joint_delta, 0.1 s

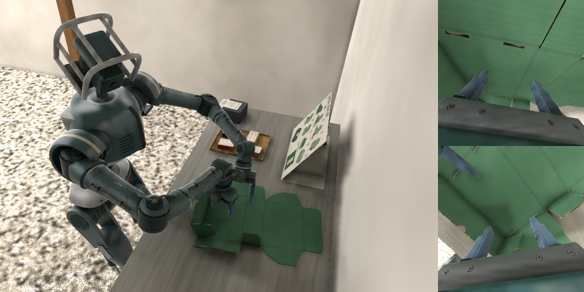R joints 83 22 -93 91 84 -80 2, 472 -41 118, 2 7 -100, 92 -39 -1, 71. L joints 61 36 -77 83 89 -60 130, 511 97 44, 4 -50 -87, 100 4 2, 84. Torso joints 422. Base. Camera 678 -941 1136, -19 76 -62, 97 26 2

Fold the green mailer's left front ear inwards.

R479497490486492525330529 L525509514511532444385500 B500500500
